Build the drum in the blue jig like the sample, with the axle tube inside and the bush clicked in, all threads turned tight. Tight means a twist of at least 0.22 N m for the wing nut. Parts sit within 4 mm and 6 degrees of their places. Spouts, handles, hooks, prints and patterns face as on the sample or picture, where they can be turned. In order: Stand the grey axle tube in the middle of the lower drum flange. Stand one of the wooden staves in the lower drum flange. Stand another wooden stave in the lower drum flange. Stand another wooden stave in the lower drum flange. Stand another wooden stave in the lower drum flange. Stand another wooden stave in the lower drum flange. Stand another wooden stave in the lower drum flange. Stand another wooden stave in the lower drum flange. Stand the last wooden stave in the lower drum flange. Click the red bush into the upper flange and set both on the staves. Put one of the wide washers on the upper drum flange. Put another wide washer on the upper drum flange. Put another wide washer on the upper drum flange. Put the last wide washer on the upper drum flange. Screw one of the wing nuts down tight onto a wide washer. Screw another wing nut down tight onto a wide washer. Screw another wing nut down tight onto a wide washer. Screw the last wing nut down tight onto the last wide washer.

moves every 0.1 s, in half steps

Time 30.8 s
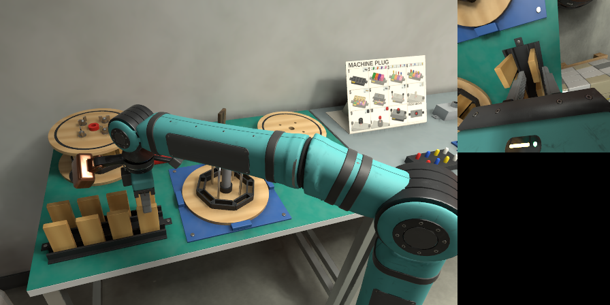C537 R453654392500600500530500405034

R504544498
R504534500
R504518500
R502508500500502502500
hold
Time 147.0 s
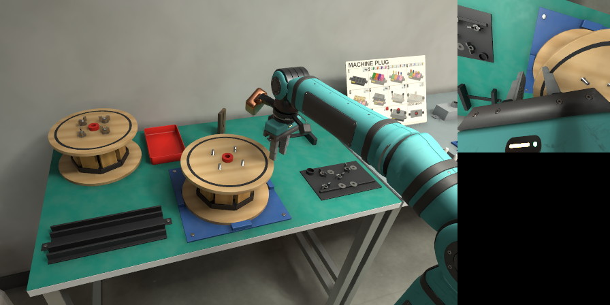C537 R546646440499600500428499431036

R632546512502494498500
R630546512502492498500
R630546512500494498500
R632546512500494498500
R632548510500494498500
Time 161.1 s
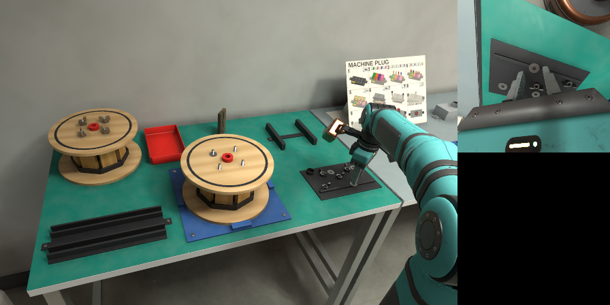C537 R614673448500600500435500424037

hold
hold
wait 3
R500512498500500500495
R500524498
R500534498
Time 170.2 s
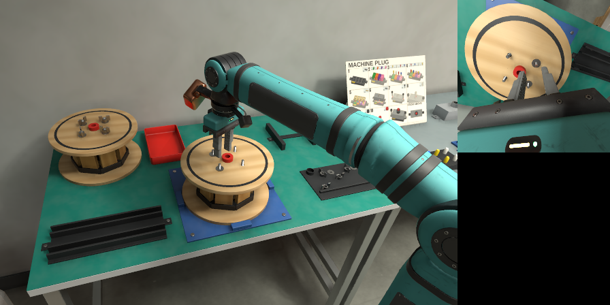C537 R502632426500600500435500424032

R611512544500494500500
R621538548500494500504
R623550548502494498500
R621554548502494498500
R621556548502492498500
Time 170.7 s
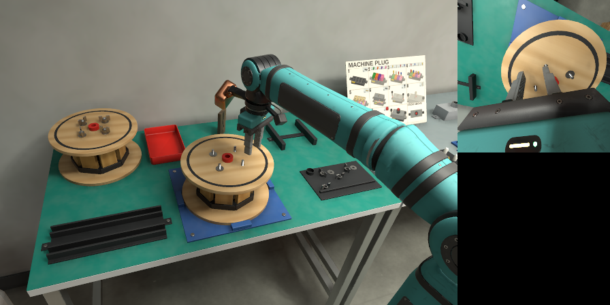C537 R525638436500600500438500421036

R621556548
R623556548500494500500
R623554548500494500500
R623556548500494498500
R621554548502494498500
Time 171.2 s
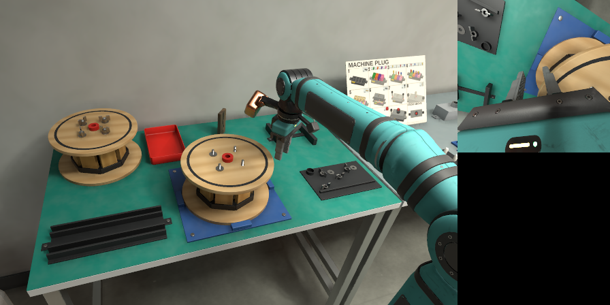C537 R550649446499600499442499418036

R621556546502494498500
R621556548502492498500
R621556548
R623556548500494498500
R621554548500494498500
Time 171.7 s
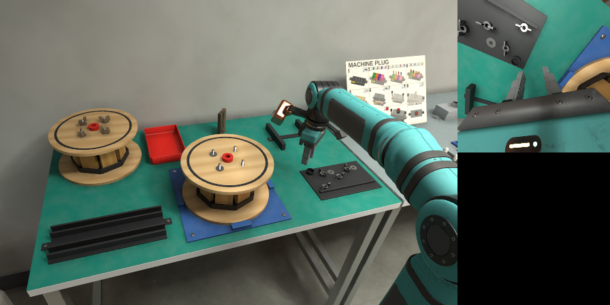C537 R574661456500600500446500416036

R619554546500494500500
R611552544502494500500
R599546538502494498500
R578534529
R556524521
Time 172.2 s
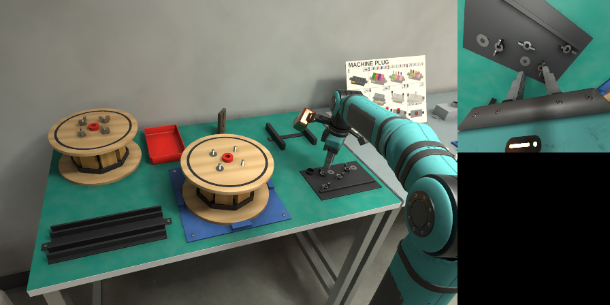C537 R596671464499600500449500414036

R532512510
hold
R504500500500500500500
R500498498
hold
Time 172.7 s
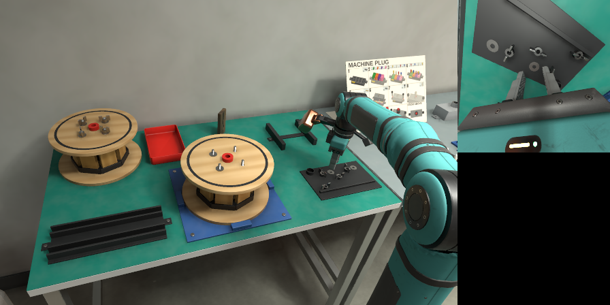C537 R600673466500600500449500414036

hold
hold
hold
R498496496
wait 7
R498510498500500500495
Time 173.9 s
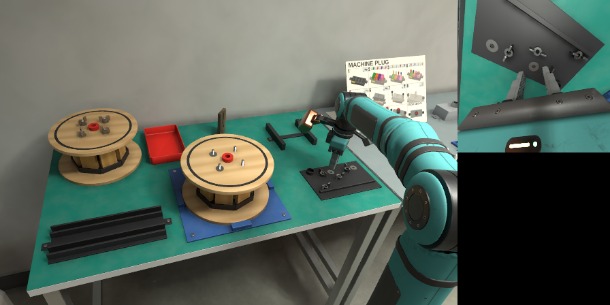C537 R599673466500600500449500414036

R498522498
R500534498
R500536498
R500532498
R500526496
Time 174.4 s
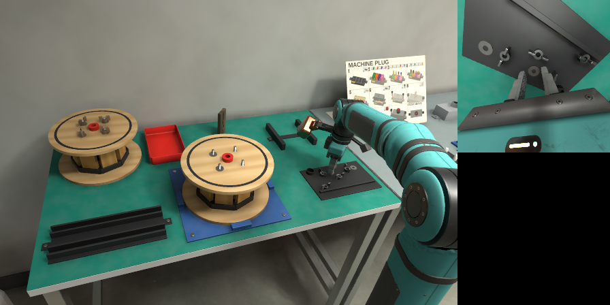C537 R599680466500600500449500414031

R500516496
hold
R500500498
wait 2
R500498498500500500469
hold
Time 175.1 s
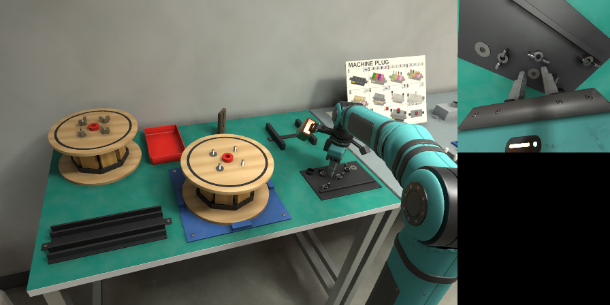C537 R599681466500600500449500414030

hold
hold
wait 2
R498470498
R496440498
R480404494
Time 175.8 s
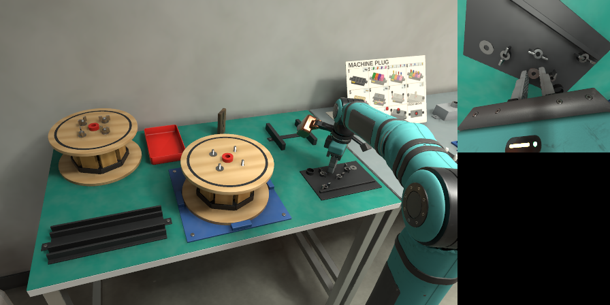C537 R599676466500600500449500414023

R458388487
R424396481
R396414476
R376434472
R366440470
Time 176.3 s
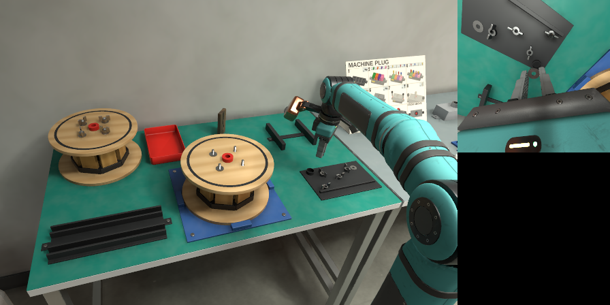C537 R585659463500600500449500414023

R364446468
R364446468
R364448468
R362446468
R362448468
